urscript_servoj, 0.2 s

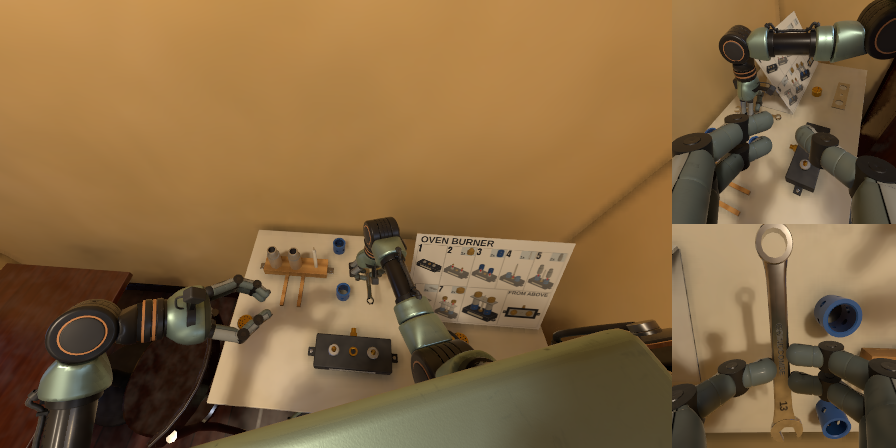R joints 9 -4 82 -1 -90 -78, 474 -198 110, 1 5 -100, 20 98 5, 7, tips 0 -14 130, 12 10 131, -12 10 130. L joints -15 21 137 77 -84 29, 334 73 400, 11 -88 -47, -99 -7 -11, 18, tips 0 18 145, 12 -17 146, -12 -17 146. Torso joints 930. Base. Head -13 53. Camera 129 -17 883, 58 -14 -80, -23 -97 0
servoj([0.1603, -0.0722, 1.4333, -0.0213, -1.5757, -1.3613]) # right
rq_move(241) # right
set_thumb([0.000, -0.014, 0.130]) # right
set_index([0.012, 0.010, 0.131]) # right
set_middle([-0.012, 0.010, 0.130]) # right
servoj([-0.2595, 0.3716, 2.3849, 1.3512, -1.4680, 0.5113]) # left
rq_move(219) # left
set_thumb([0.000, 0.018, 0.145]) # left
set_index([0.012, -0.017, 0.146]) # left
set_middle([-0.012, -0.017, 0.146]) # left
set_torso([0.930])
set_base([0.000, 0.000, 0.0000])
set_head([-0.2317, 0.9253])

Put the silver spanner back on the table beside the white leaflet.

servoj([0.1536, -0.0755, 1.4442, -0.0257, -1.5787, -1.3616]) # right
rq_move(255) # right
set_thumb([0.000, 0.003, 0.117]) # right
set_index([0.012, -0.003, 0.123]) # right
set_middle([-0.012, -0.003, 0.123]) # right
servoj([-0.2683, 0.3873, 2.3910, 1.3601, -1.4531, 0.5107]) # left
set_middle([-0.012, -0.016, 0.146]) # left
set_base([0.042, -0.021, -0.0138])
set_head([-0.2299, 0.9279])
